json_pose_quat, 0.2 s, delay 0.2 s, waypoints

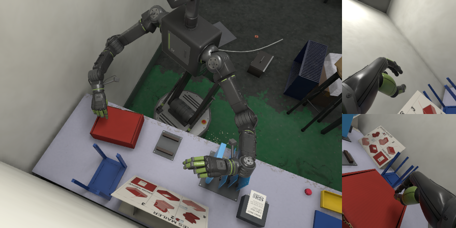R 597 -38 152, 22 33 -92, 53 75 40, 0, tips 15 39 125, 17 51 125, 7 44 68, -10 41 61, -21 40 55. L 527 489 397, 70 -58 -42, -33 26 -91, 31, tips 15 -24 124, 24 -70 125, 6 -70 125, -10 -40 66, -21 -39 60. Base. Camera 742 603 1280, -32 -33 -89, -72 69 1
{"right": {"position": [0.597, -0.038, 0.152], "rotation": [0.056, 0.295, 0.934, 0.194], "gripper": 0.000, "thumb": [0.015, 0.039, 0.125], "index": [0.017, 0.051, 0.125], "middle": [0.007, 0.044, 0.068], "ring": [-0.010, 0.041, 0.061], "little": [-0.021, 0.040, 0.055]}, "left": {"position": [0.527, 0.489, 0.397], "rotation": [0.229, -0.362, 0.761, -0.487], "gripper": 0.031, "thumb": [0.015, -0.024, 0.124], "index": [0.024, -0.070, 0.125], "middle": [0.006, -0.070, 0.125], "ring": [-0.010, -0.040, 0.066], "little": [-0.021, -0.039, 0.060]}, "base": [0.000, 0.000, 0.000]}

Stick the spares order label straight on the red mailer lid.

{"right": {"position": [0.621, -0.034, 0.152], "rotation": [0.031, 0.167, 0.961, 0.219], "thumb": [0.015, 0.044, 0.123], "index": [0.018, 0.047, 0.124], "middle": [0.007, 0.044, 0.069], "ring": [-0.010, 0.041, 0.062]}, "left": {"position": [0.461, 0.566, 0.407], "rotation": [0.291, -0.396, 0.679, -0.546], "gripper": 0.032, "index": [0.024, -0.070, 0.126], "ring": [-0.010, -0.041, 0.066]}, "base": [0.000, -0.001, 0.000]}
